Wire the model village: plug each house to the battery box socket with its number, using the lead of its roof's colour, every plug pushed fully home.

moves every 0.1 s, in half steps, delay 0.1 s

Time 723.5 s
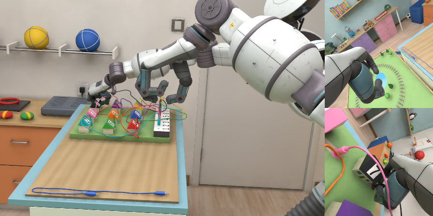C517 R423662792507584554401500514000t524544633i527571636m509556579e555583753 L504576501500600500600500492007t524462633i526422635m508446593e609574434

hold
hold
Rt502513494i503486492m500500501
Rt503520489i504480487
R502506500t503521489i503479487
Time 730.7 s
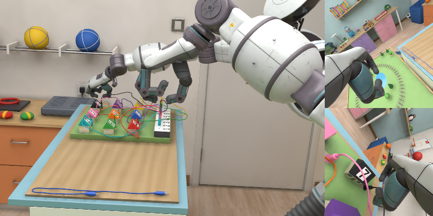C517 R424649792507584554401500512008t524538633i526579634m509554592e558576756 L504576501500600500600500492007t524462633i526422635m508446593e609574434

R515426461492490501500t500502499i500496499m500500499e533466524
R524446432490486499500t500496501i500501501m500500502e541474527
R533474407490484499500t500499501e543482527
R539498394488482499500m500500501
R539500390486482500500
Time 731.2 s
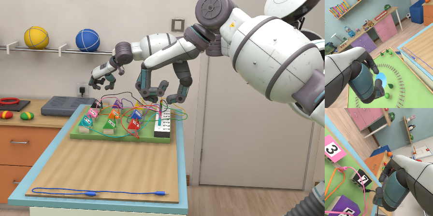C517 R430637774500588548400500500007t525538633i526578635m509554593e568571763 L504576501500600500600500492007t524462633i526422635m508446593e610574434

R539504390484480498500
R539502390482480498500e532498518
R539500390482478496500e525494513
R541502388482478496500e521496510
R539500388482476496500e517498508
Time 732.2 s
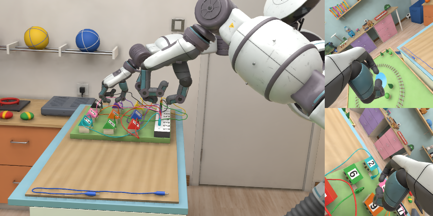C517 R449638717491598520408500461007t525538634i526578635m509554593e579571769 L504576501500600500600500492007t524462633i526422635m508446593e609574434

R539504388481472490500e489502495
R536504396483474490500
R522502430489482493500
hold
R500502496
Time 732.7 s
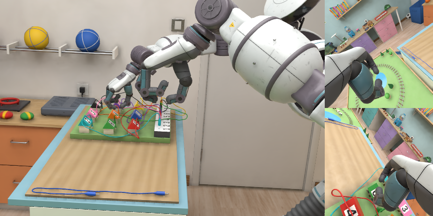C517 R456638697495599509416500445007t525538634i526578635m509554593e576571767 L504576501500600500600500492007t524462633i526422635m508446593e609574434

hold
R500500500498500500500
hold
hold
R515502457495490495500
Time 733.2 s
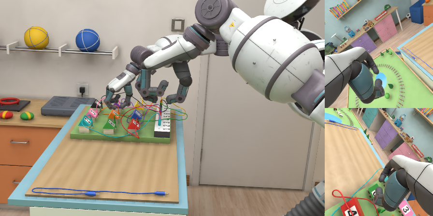C517 R456638697495600508416500445007t525538634i526578635m509554593e576571767 L504576501500600500600500492007t524462633i526422635m508446593e609574434

R530504415487480490500
R537506388485472488500e464504482
R537506390485472488500
R537506388485472486500
R539510390485472486500
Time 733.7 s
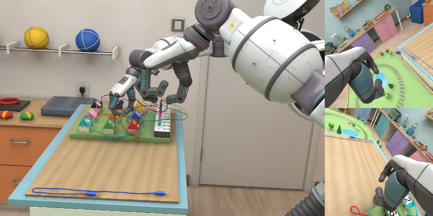C517 R465639672503600497430500429007t525538634i526578635m509554593e569574763 L504576501500600500600500492007t524462633i526422635m508446593e609574434

R537512390488472484500e449514468
R537512390488474484500e446514463
R535512389488474484500e442516459
R537514390490474485500e445524457
R537512390490474485500e441526451
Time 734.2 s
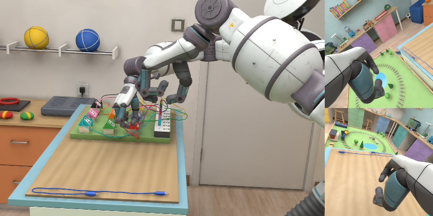C517 R475642644518598490448500414007t525538634i526578635m509554593e555578754 L504576501500600500600500492007t524462633i526422635m508446593e609574434

R539512390492476485500e438522444
R539514390492476485500e438524440
R537514390494478485500e439526437
R537514390494478485500e441530433
R537514392496480485500e442526429
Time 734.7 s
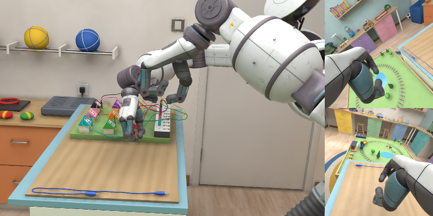C517 R486646616532594489467501405007t525538634i526578635m509554593e539584738 L504576501500600500600500492007t524462633i526422635m508446593e609574434

R539512390495480487500e443524423
R539514390495482487500e445524419
R539516390495482489500e449526418
R534522395497484490500e455526418
R533540411499486492500
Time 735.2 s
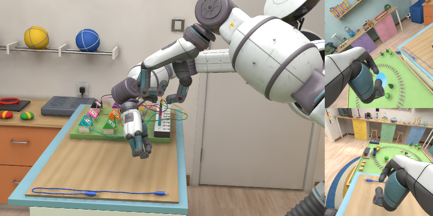C517 R496649588544590493483500401007t525538634i526578635m509554593e526590718 L504576501500600500600500492007t524462633i526422635m508446593e609574434

R524556430499490492500
R517568458499494494500
R509566479498496498500e497540471
R503554494e502528486
R502542496e503522492
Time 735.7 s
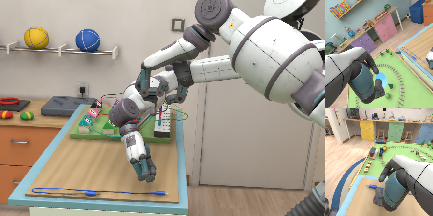C517 R500664578548588495490500401007t525538634i526578635m509554593e523600707 L504576501500600500600500492007t524462633i526422635m508446593e609574434

R500524498e502512496
hold
R498500502500500500500
R500500502
hold
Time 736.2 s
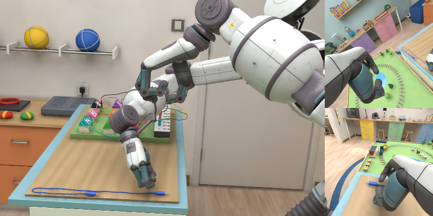C517 R500667578548588495490500401007t525538634i526578635m509554593e523602706 L504576501500600500600500492007t524462633i526422635m508446593e609574434

R507502495
R518510486
R529520479
R531526479500498500500
R522528484
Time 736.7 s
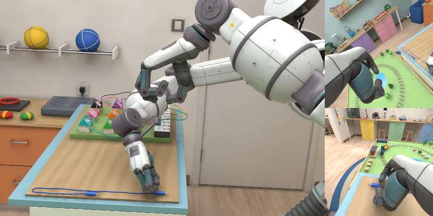C517 R504671574548588495490500401007t525538634i526578635m509554593e523604705 L504576501500600500600500492007t524462633i526422635m508446593e609574434

R513526491
R504518496
hold
Rt499500500
R500502500t499502500i500499500
Rt499505500i500495500
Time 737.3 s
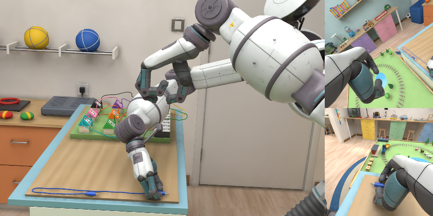C517 R506674573548588495490500400007t525538633i526578635m509554593e523607704 L504576501500600500600500492007t524462633i526422635m508446593e609574434

hold
Ri500495500
Rt500503500i501495500
Ri501495500
Rt500499500i500499500
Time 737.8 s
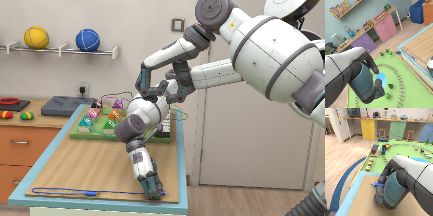C517 R506674573548588495490500400000t525543633i527571636m509554593e523606704 L504576501500600500600500492007t524462633i526422635m508446593e609574434

Rt500501499i500499499m500500498
Rt500502498i500498498m500499496
hold
Rt500503499m500500496
Rt499502500i500499500m500500496
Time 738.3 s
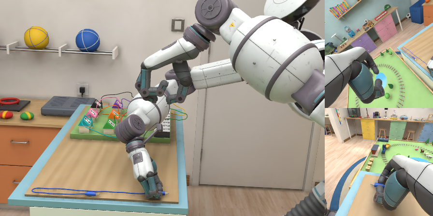C517 R506674573548588495490500400000t525543632i527571635m509554589e523607704 L504576501500600500600500492007t524462633i526422635m508446593e609574434

hold
Rm500501497
R500498500t500504499i501496499
R500492500t500505498i501495498m500500497e496490502
R500482502m500500496e496486504
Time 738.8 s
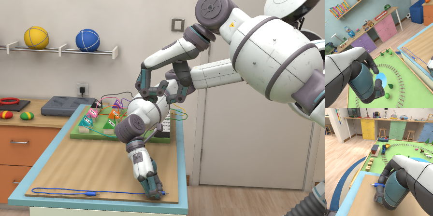C517 R506674573548588495490500400000t524543633i527570635m509555584e523606704 L504576501500600500600500492007t524462633i526422635m508446593e609574434

R499474508t500503499i500497499e499484510
R498468520m500501498e504482521
R494462536500502500500t501503499e508476535
R489460557500506504500e518470556
R487460577501510506500e529466576
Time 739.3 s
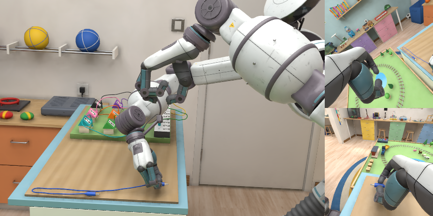C517 R505665580547588495489500401000t524543633i527570636m509555581e525600711 L504576501500600500600500492007t524462633i526422635m508446593e609574434

R485464593501514510500e542462591
R486466601503518512500i501497498e549458598
R486470605502522514500t501504498i501496497m500500499e557456599
R486468605504522515500t501505498e563456596
R484466605504524515500i501495498m500500498e568454590
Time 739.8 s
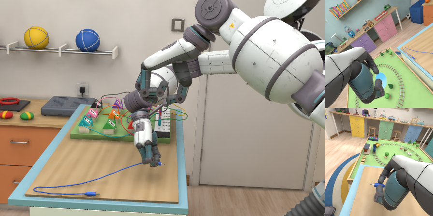C517 R501657605535593490473500404000t525543633i527570635m509555580e538590735 L504576501500600500600500492007t524462633i526422635m508446593e609574434

R484466605506526517500t501506497i501495497e572454587
R486470605508528517500t501507497i501494497e575454581
R486468605510528517500e578454576
R486468605510528517500t501508497i501493497e581460568
R484468605512530518500e581466562
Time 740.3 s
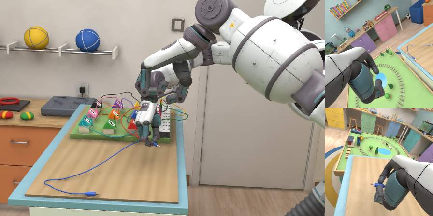C517 R496649631518598489450500413000t525543633i527570635m509555579e557579756 L504576501500600500600500492007t524462633i526422635m508446593e609574434

R484468603514532518500e580468556
R486470601514532518500e579472549
R486468599516532518500e576476543
R486470599518532516500e568478536
R485470597518532514500e563482531
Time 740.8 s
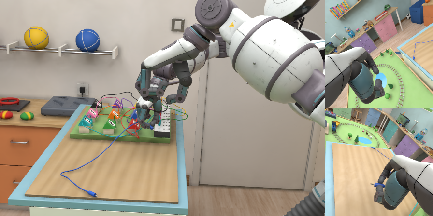C517 R491641658501600499428500431000t525544633i527570635m509555579e577572768 L504576501500600500600500492007t524462633i526422635m508446593e610574434

R485470597518532514500e558488525
R485470597518532514500e556490523
R486476599521530512500e548492518
R486478599523532511500e542490517
R484482601523532509500e533490512
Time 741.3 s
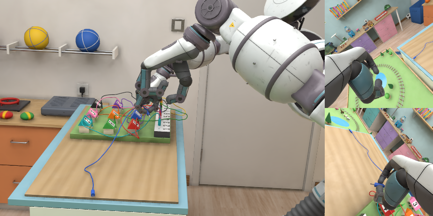C517 R487634683491598516412500453000t525544633i527570635m509555579e591569773 L504576501500600500600500492007t524462633i526422635m508446593e610574434

R484488603523532509500
R484492605523532507500
R484494607523532507500
R484496607524530505500
R484498607524530503500e508496503
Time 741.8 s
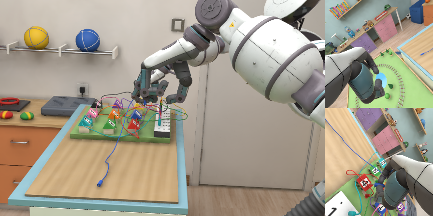C517 R484631711492593536402500480000t525544633i527570635m509555579e598569775 L504576501500600500600500492007t524462633i526422635m508446593e609574434

R484498607522528503500e506498501
R482498607522528503500e502498500
R484502607520526500500
R484506607520524498500
R486508607518522498500
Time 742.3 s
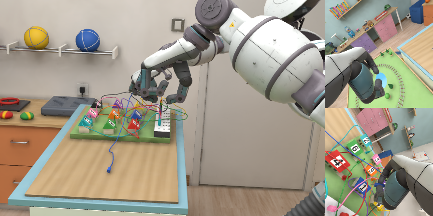C517 R480631739502585552400500503000t525544633i527570635m509555579e600569776 L504576501500600500600500492007t524462633i526422635m508446593e609574434

R486522601516522498500
R489544593514520498500e488506497
R492566572512514497500e486510496
R495578542510508499500e484512496
R498582516
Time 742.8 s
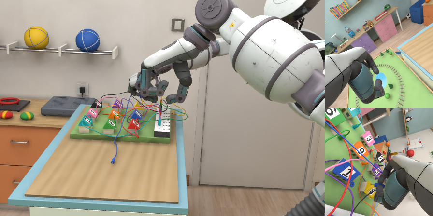C517 R478642760511579560402500518000t525544633i527570635m509555579e598571775 L504576501500600500600500492007t524462633i526422635m508446593e609574434

R498574504
R500560500500500500500t500507497m500501500
R500548498t500505498i501495498
R500530498500500500500t500503499i501496499
R500514498m500500501
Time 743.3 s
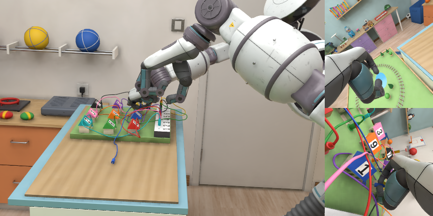C517 R478656760512579560402500519000t524543633i527570635m509556579e594575774 L504576501500600500600500492007t524462633i526422635m508446593e609574434

Rt500504498
hold
hold
hold
hold
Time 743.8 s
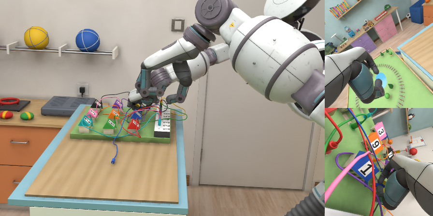C517 R478656760512579561402500519000t524543633i528570636m509556580e594575774 L504576501500600500600500492007t524462633i526422635m508446593e609574434

R500510496
R501518492
R498522496
R496516504
R495512507
R495508507
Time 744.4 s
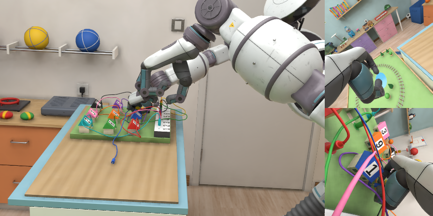C517 R478660760512579561402500519000t524543633i528570636m509556580e593577774 L504576501500600500600500492007t524462633i526422635m508446593e609574434

R497508506
R500506502
R500504496
R501502492
R501502490
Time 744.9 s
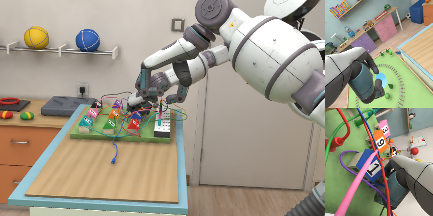C517 R477662760512579561402500519000t524543633i528570636m509556580e593577774 L504576501500600500600500492007t524462633i526422635m508446593e609574434

R501500490m500499501
R501500490t501505498i500495497
R501500488t502506498i501494497m500500499
R501500488t501507497i501493496
R501500488t502508497i502492496
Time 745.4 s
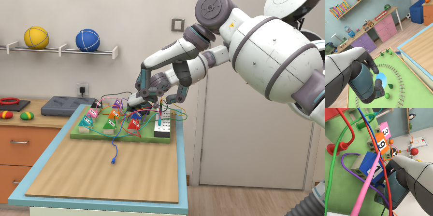C517 R477661758512579560402500519000t523544633i527570636m509555580e592577773 L504576501500600500600500492007t524462633i526422635m508446593e609574434

R501502492i502491495
hold
hold
hold
Rt502513494i502486492m500500501
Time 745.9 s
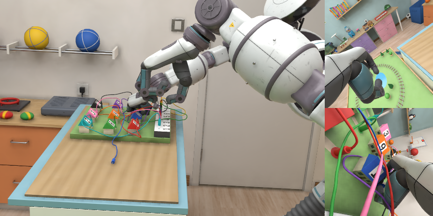C517 R477661756512579561402500519000t524544633i528571637m509556579e591578773 L504576501500600500600500492007t524462633i526422635m508446593e609574434

R502504498t503520489i503480487
R502508498t503521489i504479487e498496500
R502512498i504479486e498496500
R504518498i504478486m500500499e498498500
R504520500
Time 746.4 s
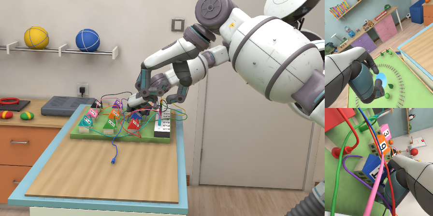C517 R477662756511579561402499519000t523545633i527571637m509556580e591577773 L504576501500600500600500492007t524462633i526422635m508446593e609574434

R504516500
hold
R504508500
R504506502
hold
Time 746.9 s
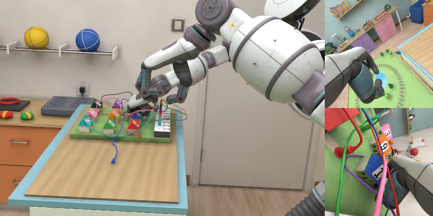C517 R478663756511579561402499519000t523545633i527571637m509556579e591577773 L504576501500600500600500492007t524462633i526422635m508446593e609574434

hold
R504504500
Rt504515492i504484489m500499503
R504502500t502504497i501495495m500500507
R504500500t502496500i500504498m500497511
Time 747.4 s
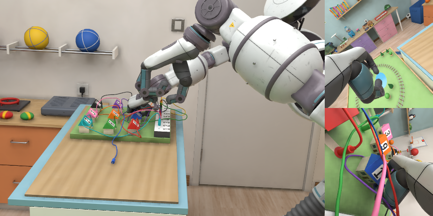C517 R478663756511579561402500519000t523545633i527571637m509555580e591577773 L504576501500600500600500492007t524462633i526422635m508446593e609574434

R502488502t501495500i500505498m500499511
R500474502t501493501i500505499m500500506
R500464504t500497500m500502507
R500466504t500499500i500501500
R500478504i500499500m500501503
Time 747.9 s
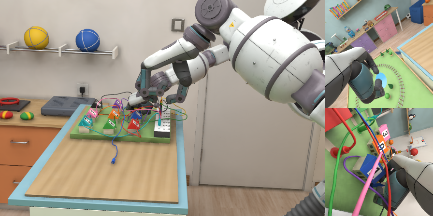C517 R478658757512579560402500519006t525540633i527578635m509554594e593576774 L504576501500600500600500492007t524462633i526422635m508446593e609574434

Rm500500498
hold
hold
hold
R499500506t500503500i500497500
R497502512t500504500i500495500
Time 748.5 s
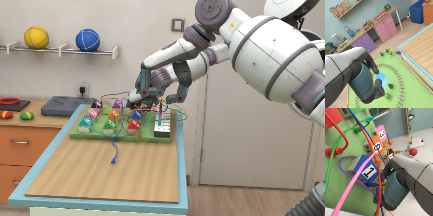C517 R478656757512579561402500519005t524540633i527576635m509555593e593576774 L504576501500600500600500492007t524462633i526422635m508446593e609574434

Rt500504500
Rt500503500i501495500
R500502500t500503500i501495500
Rt500503500i501495500
Rt500503500i501495500
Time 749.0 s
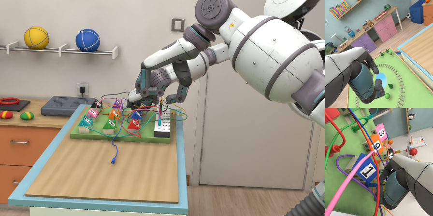C517 R478657758512579560402500519000t524545633i528569635m509555593e593576774 L504576501500600500600500492007t524462633i526422635m508446593e609574434

R500502500t500504500i500495499
R502508498t500504500i499500500
R504514498t500500499i500499500
R504516498t501505497i501494497m500500498
R504520498t501503498i501495498m500500496
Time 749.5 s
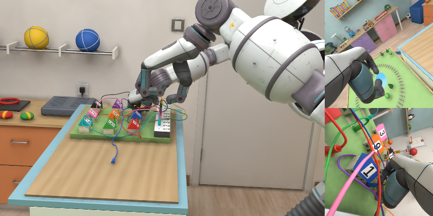C517 R478657758511579561402500519000t523547633i527567636m509555593e593576774 L504576501500600500600500492007t524462633i526422635m508446593e609574434

R504524500i501495498
R504528502t501505498m500500497
R505530505i501494498m500500497
R506534503t502506498
R506534501
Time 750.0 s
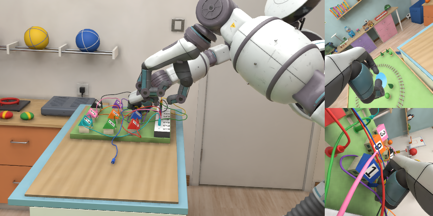C517 R478659758511579560402499519000t523547633i528567635m509555588e593577774 L504576501500600500600500492007t524462633i526422635m508446593e609574434

R508536501t502507497i501492497m500500498
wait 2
Rt503508497i502490497m500500498
hold
Rt503509497i502489496
R508528501t502507497i501491497
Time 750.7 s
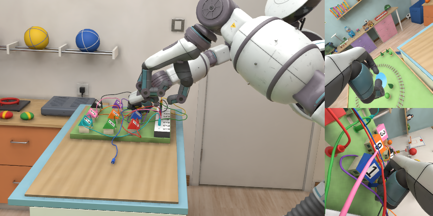C517 R478659758510579560402498519000t523547632i528568635m509555584e593577774 L505576501500600500600500492007t524462633i526422635m508446593e609574434

R508514501t502500499i500500499m500500504
R506506501t502491500i499509500m500500507e498492500
R506504501t501488501i498513500m500501505
R502498498t500489502i498513502m500500503
R500490496i499510501m500500503
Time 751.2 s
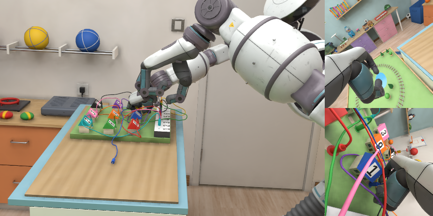C517 R479659758512579560402500519009t524537633i526579635m509555590e593576774 L504576501500600500600500492007t524462633i526422635m508446593e609574434

R497476492t500497501i499506501
R497466488
R497456488498500500500t500502500i500496500
R499446494496500502500t500503500
R497434490492500501500i501495500
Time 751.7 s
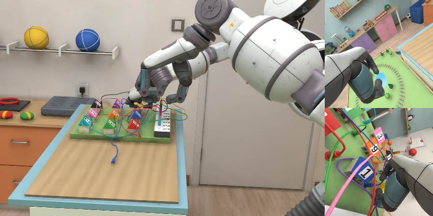C517 R478650755511580560402500519011t524536634i526581635m509555592e594574774 L504576501500600500600500492007t524462633i526422635m508446593e609574434

R497426475488500503500t500503499i500498499
R492434447481500504500t500498500i500499500e498480500
R489460418477500503500t500498500e482482496
R488486398473498503500t500503498i501494498m500500498
R487500390471498505500t500501500i500499500m500500501
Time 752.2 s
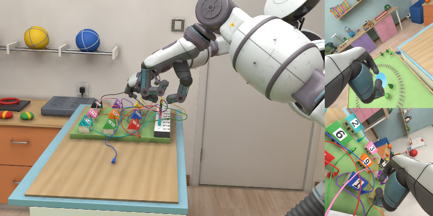C517 R476638739508589546402500518009t524537633i526578635m509555592e593570774 L504576501500600500600500492007t524462633i526422635m508446593e609574434

R484500391469498504500t500503499i500497499m500499500
R487502390467498504500t500499501i500503501m500500501e467504488
R487502390465498506500i500502501e469500488
R487500390463498506500e471502489
R487502390463496506500e473510489
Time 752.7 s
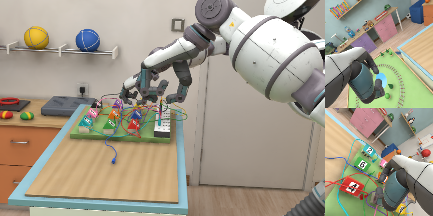C517 R473638711503598519401500516008t524538633i527578635m509555593e585571771 L504576501500600500600500492007t524462633i526422635m508446593e609574434

R484500391463496506500e473510489
R486506392463498506500e473514489
R486510392463498506500e473516489
R487512390463498506500e468518484
R484514391463498506500e466522482
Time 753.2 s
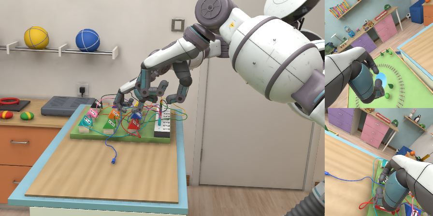C517 R469640681499599489401500514008t524538633i526578635m509555593e577574768 L504576501500600500600500492007t524462633i526422635m508446593e609574434

R486520392465498504500e464530480
R486528394467498504500e462536477
R486536396469498504500e459538473
R488546400471498505500
R490554414475498503500
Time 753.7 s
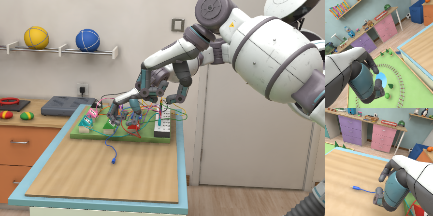C517 R465646653496592462401501512008t524538633i526578635m509555593e566583761 L504576501500600500600500492007t524462633i526422635m508446593e609574434

R492568433479498504500
R493572457485500504500
R497572475492500503500e492542485
R499562490496500502500
R500550498
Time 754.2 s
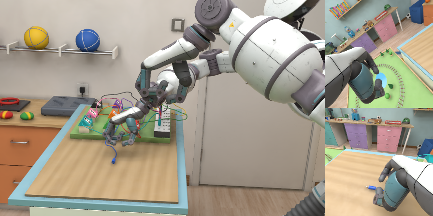C517 R464663642495588452401500511008t524538633i526578635m509555593e562595756 L504576501500600500600500492007t524462633i526422635m508446593e609574434

R502534500
hold
R500504500
hold
hold
R491508489
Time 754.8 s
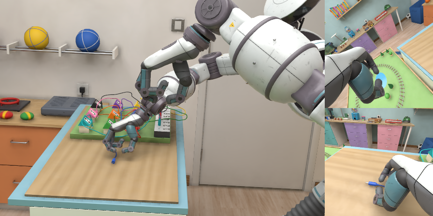C517 R464667642495588452401500511008t524538633i526578635m509555593e563597756 L504576501500600500600500492007t524462633i526422635m508446593e609574434

R483516476
R478526467
R479528469500498500500
R488528480e482512482
R497522492
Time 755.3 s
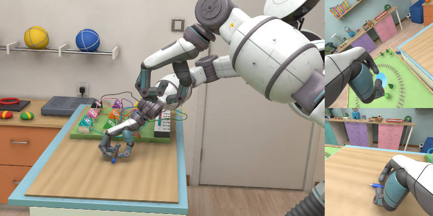C517 R460672636496588452400500510008t524538633i526578635m509555593e557601750 L504576501500600500600500492007t524462633i526422635m508446593e609574434

R500512500
hold
hold
Rt499502500i500498500
Rt499505500i500495500
